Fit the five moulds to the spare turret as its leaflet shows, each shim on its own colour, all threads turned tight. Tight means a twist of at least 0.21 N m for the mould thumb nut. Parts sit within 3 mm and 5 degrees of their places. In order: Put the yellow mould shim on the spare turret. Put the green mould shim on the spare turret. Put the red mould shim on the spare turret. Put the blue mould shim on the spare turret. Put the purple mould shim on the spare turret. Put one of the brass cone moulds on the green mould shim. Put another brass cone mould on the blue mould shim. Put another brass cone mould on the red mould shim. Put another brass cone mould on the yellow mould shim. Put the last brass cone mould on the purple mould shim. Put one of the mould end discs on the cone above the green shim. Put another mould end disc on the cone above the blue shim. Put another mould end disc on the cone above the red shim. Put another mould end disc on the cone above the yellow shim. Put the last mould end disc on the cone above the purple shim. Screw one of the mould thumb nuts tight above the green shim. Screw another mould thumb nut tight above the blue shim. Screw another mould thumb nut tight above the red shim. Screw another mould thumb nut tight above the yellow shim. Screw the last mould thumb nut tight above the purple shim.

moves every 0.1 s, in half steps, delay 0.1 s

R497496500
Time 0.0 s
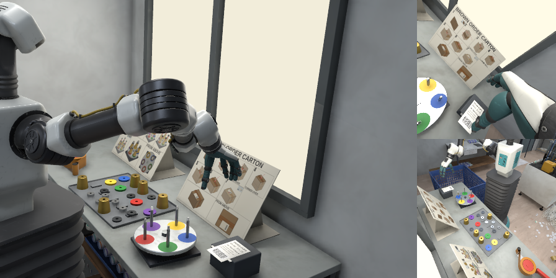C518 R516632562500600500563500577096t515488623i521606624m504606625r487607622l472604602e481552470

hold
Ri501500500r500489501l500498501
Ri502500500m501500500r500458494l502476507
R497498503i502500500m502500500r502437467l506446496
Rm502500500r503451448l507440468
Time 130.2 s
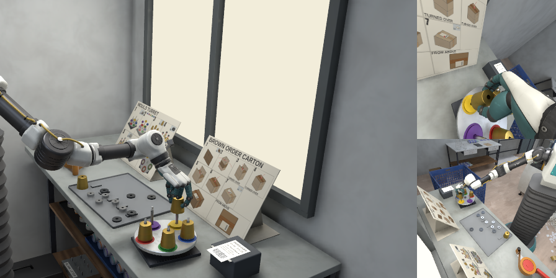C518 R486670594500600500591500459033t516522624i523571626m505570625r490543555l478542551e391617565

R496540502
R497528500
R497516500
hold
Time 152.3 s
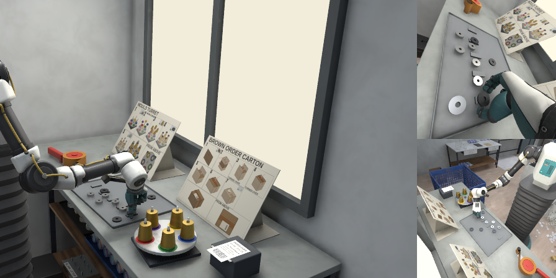C518 R441698629500600500490500600041t515519625i524575626m506575625r490540566l479539560e379639564

R497498500t500506500i500494500m500495500
Rt500505500i500494500m500495500
Rt500504500i500494500m500495500
Rt500501499i500498499m500499499
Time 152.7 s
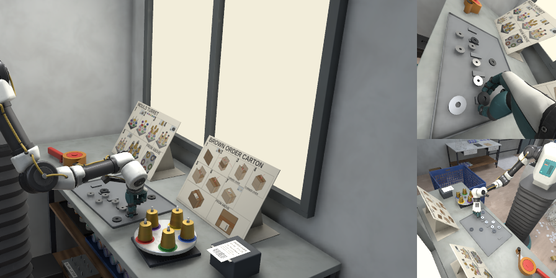C518 R441698630500600500490500600030t515524625i524568626m506570626r490540566l479539560e379639564

Rt501506499i499497499m500498499r500500499l500500499
Rt501510498i499496499m500497499r500500497l501500497
R499496499t501509498
R499488499i500494499m500495499r500500497l501501497
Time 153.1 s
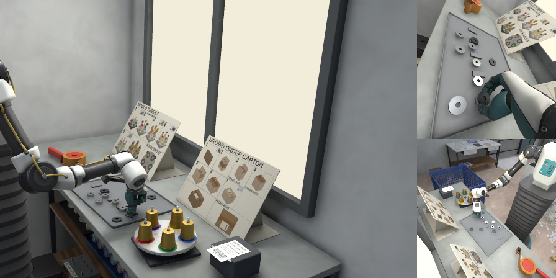C518 R441699630500600500490500600029t515526624i524569626m506570625r490540564l479539558e379639564

R497478500t501505499i500494499m500496499r500500497
R499466501501506499500r500500497l500500498
R500458500501514499500i499495499r500500497l500500498
R503450494500526500500i499496499m500498499r500501498
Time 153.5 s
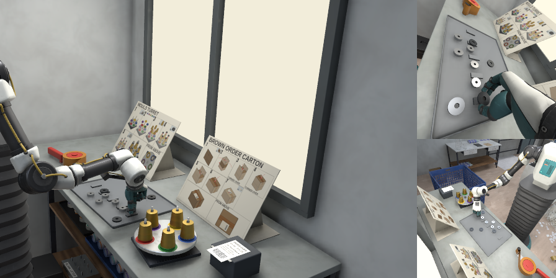C518 R441693629500600500495500600029t515525624i524568626m506568625r490540560l479540554e379639561

R504442490500534500500
R509440484500540500500
R513442477500542500500
R515448471500542500500t501507499r499501499l500501499
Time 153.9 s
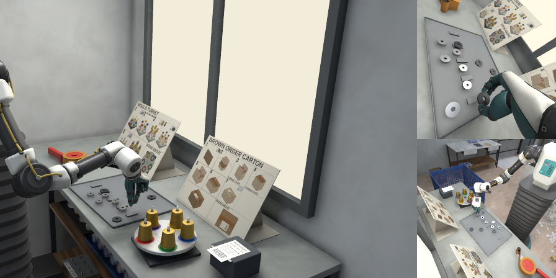C518 R442684627500600500516500599029t515525624i524568626m506568625r490541559l479540554e378638555

R519450466500542500500t501508498i499495498
R522456461500540500500t501509498m500497499r500501498l500501499
R525462458500540500500r500501498l500501498
R526466456500542500500i499494499
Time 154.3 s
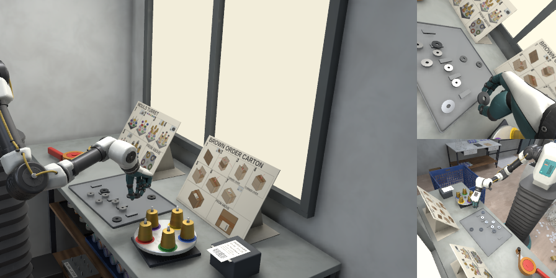C518 R447675619500600500543500590028t515525624i524568625m506568625r490542558l478541553e379634544

R527468455500542500500r500501499
R527472452500542500500t501506499i499496500m500498500
R527476452500540500500r500500501l501500501
R529478450500542500500l501499501
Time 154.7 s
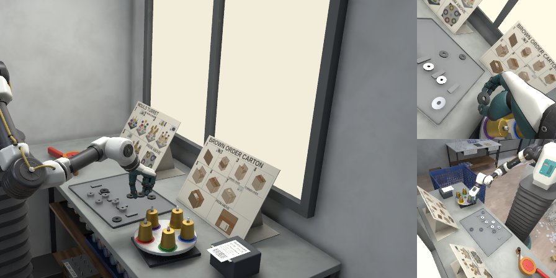C518 R453669609500600500569500572029t515525624i523569626m506569625r490543557l478542551e382624532

R530480452500542500500i500495499
R529482450500542500500
R530484449499542499500
R530486449499542499500
